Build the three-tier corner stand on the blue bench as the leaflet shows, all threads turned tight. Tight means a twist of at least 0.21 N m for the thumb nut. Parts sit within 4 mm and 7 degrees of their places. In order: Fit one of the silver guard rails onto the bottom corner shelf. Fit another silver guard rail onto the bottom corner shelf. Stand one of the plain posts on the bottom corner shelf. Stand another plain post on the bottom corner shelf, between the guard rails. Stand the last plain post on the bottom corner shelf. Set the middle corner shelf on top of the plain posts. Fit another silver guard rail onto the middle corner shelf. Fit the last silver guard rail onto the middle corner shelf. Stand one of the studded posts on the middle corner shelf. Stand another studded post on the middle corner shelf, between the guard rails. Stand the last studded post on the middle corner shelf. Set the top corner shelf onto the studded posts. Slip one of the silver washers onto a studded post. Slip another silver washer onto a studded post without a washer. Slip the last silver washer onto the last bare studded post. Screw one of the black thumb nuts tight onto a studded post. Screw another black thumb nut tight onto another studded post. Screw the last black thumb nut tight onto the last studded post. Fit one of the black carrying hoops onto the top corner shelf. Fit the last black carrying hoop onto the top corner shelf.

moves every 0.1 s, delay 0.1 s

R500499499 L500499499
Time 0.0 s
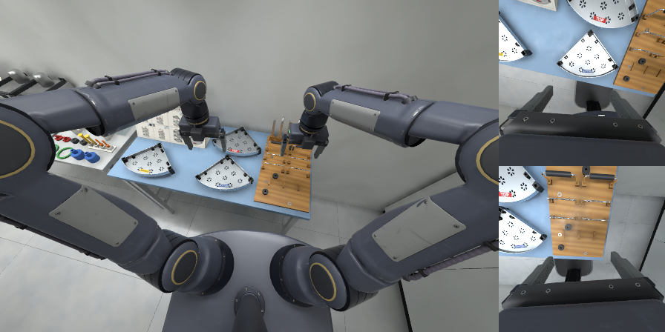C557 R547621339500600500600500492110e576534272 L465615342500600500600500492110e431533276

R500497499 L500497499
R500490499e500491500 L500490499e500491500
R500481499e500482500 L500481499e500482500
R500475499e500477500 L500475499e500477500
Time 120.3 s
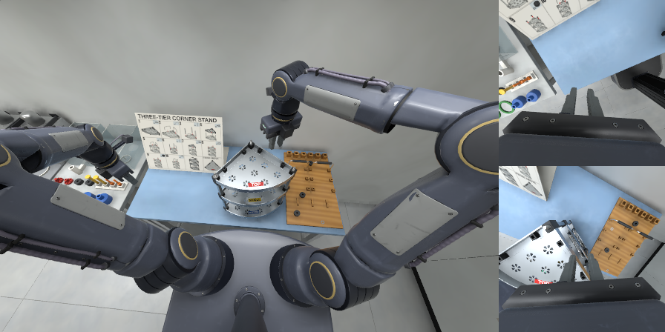C557 R527611343498600503592500538022e575537280 L390641324500600500582500443019e421535269

R550531524499519499500
R544537521499517500500e511512516
R539544519499515500500e511515520
R534550516499513500500
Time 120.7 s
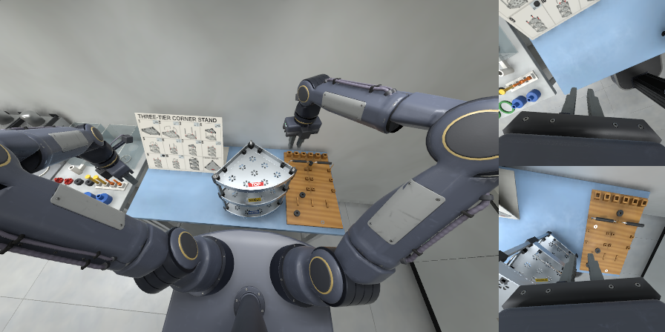C557 R547626353499600501599501512022e580540285 L390641324500600500582500443019e421535269

R528555513500511500500
R521557510500509499500
R517561507500507499500
R512561505500505500500
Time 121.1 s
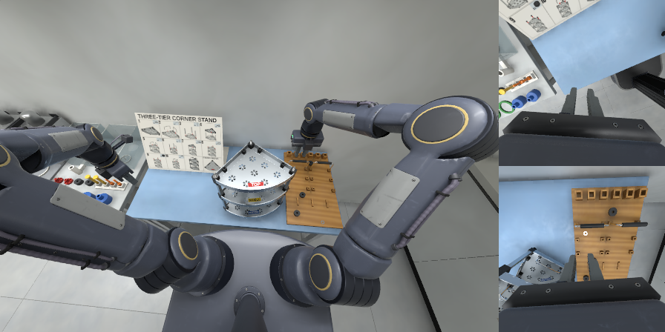C557 R558649359500600500600500496022e582548295 L390641324500600500582500443019e420535269

R509561503501503500500
R505558501501502500500
R503551500
R501539500e501524519
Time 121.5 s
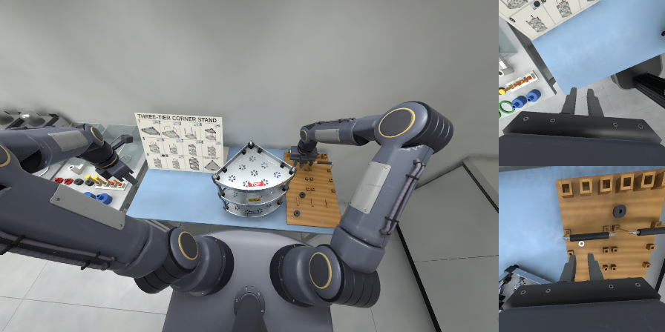C557 R562675360500600499600500492022e582559308 L390641324500600500582500443019e421535269

R500525499
R500510499
hold
R500499499
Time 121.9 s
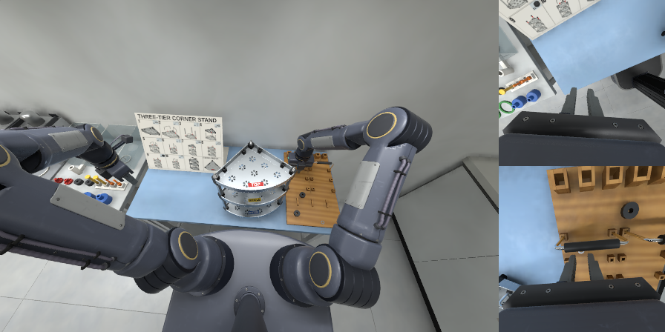C557 R562684360500600500600500492022e583566313 L390641324500600500582500443019e420535269

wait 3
R501513499
R501524499
R500523499
R500514500
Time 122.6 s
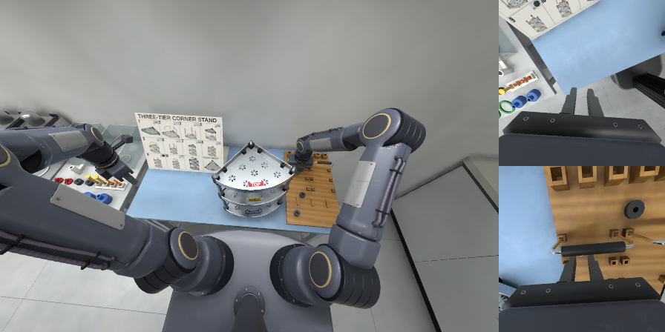C557 R562689360500600500600500492022e582569315 L390641324500600500582500443019e421535269

R500506500
R501501499500500500478
hold
hold
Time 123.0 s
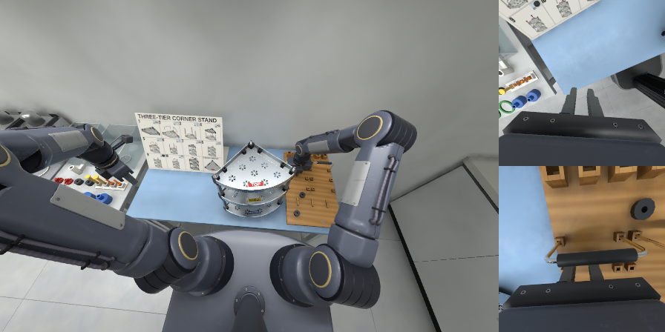C557 R562693360500600500600500492022e582572317 L390641324500600500582500443019e421535269

hold
R500498499
R500484499
R500466499
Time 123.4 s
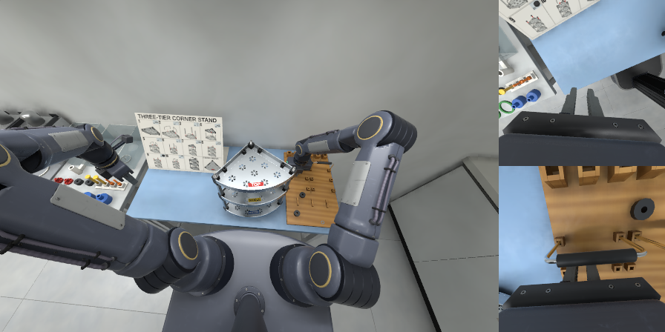C557 R562693360500600500600500492014e582572317 L390641324500600500582500443019e420535269

R498450499
R495443498500499500500
R492440497500498500500
R488442497500496500500
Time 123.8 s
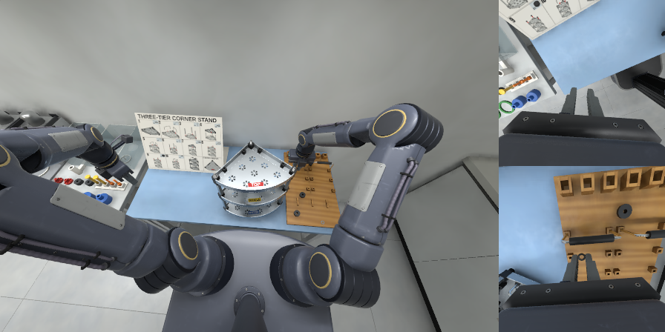C557 R561674360500600500600500492014e582560308 L390641324500600500582500443019e420535269

R484442496500495500500
R480444495499495500500
R476446494499494500500e496484481
R471447493500492500500
